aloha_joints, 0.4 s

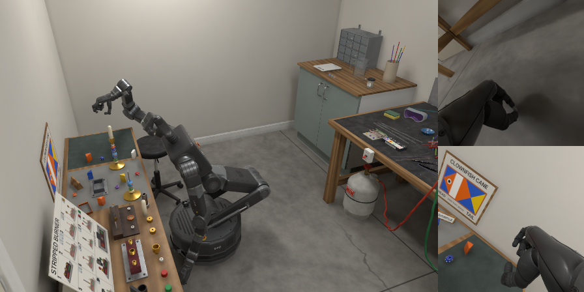R joints 145 45 -47 99 -103 100 -138, 561 -207 1071, 40 16 -90, 89 16 42, 22, tips 16 21 106, 17 72 108, 6 43 74, -10 40 66, -22 39 60. L joints 19 14 -37 33 -85 -27 158, 270 305 28, 0 -9 -100, -82 -58 5, 2, tips 15 -35 124, 16 -59 125, 6 -45 63, -10 -41 57, -21 -41 51. Torso joints 15. Base. Camera 524 1781 1943, -29 -81 -51, -94 34 -1
[0.340, 0.252, -0.650, 0.568, -1.480, -0.465, 2.749, 0.02, 0.015, -0.035, 0.124, 0.016, -0.059, 0.125, 0.006, -0.045, 0.063, -0.010, -0.041, 0.057, -0.021, -0.041, 0.051, 2.532, 0.785, -0.816, 1.731, -1.798, 1.744, -2.413, 0.23, 0.016, 0.021, 0.106, 0.017, 0.072, 0.108, 0.006, 0.043, 0.074, -0.010, 0.040, 0.066, -0.022, 0.039, 0.060, 0.015, 0.000, 0.000, 0.000]

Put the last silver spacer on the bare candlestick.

[0.255, 0.307, -0.603, 0.773, -1.293, -0.474, 2.516, 0.00, 0.015, -0.041, 0.122, 0.017, -0.053, 0.123, 0.007, -0.045, 0.064, -0.010, -0.042, 0.057, -0.021, -0.041, 0.051, 2.532, 0.785, -0.816, 1.731, -1.798, 1.743, -2.413, 0.23, 0.016, 0.021, 0.106, 0.016, 0.072, 0.108, 0.006, 0.043, 0.074, -0.010, 0.040, 0.066, -0.021, 0.039, 0.060, 0.015, 0.000, 0.000, 0.000]
